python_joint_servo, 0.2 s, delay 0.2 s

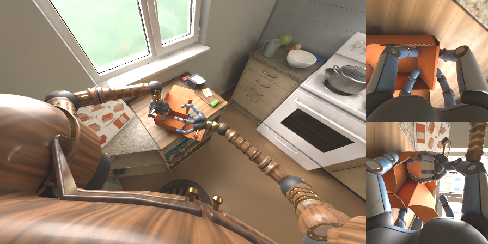R joints 52 40 -106 100 120 -27 -39, 560 177 132, 11 99 -10, 71 0 70, 150, tips 0 -101 178, 72 0 179, 0 69 179, -106 5 177. L joints 67 73 -109 111 66 -80 -2, 582 348 43, 0 2 -100, -63 78 2, 65, tips 0 41 179, 44 0 179, 1 -43 179, -41 0 179. Torso joints 444. Base. Camera 103 23 815, 52 16 -84, 30 -96 0
right.servo_j([0.905, 0.699, -1.857, 1.751, 2.098, -0.465, -0.685])
right.gripper.move(0.150)
right.move_thumb(0.000, -0.101, 0.178)
right.move_index(0.072, 0.000, 0.179)
right.move_middle(0.000, 0.069, 0.179)
right.move_ring(-0.106, 0.005, 0.177)
left.servo_j([1.167, 1.278, -1.896, 1.929, 1.156, -1.401, -0.041])
left.gripper.move(0.065)
left.move_thumb(0.000, 0.041, 0.179)
left.move_index(0.044, 0.000, 0.179)
left.move_middle(0.001, -0.043, 0.179)
left.move_ring(-0.041, 0.000, 0.179)
torso.move(0.444)
base.move(0.000, 0.000, 0.000)

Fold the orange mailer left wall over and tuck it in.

right.servo_j([0.905, 0.699, -1.857, 1.752, 2.097, -0.465, -0.686])
right.gripper.move(0.135)
right.move_thumb(0.000, -0.096, 0.179)
right.move_middle(0.001, 0.069, 0.179)
right.move_ring(-0.098, 0.001, 0.179)
left.servo_j([1.151, 1.281, -1.914, 1.931, 1.114, -1.413, -0.010])
left.gripper.move(0.030)
left.move_thumb(0.000, 0.024, 0.173)
left.move_index(0.019, 0.000, 0.169)
left.move_middle(0.000, -0.016, 0.168)
left.move_ring(-0.016, -0.001, 0.169)
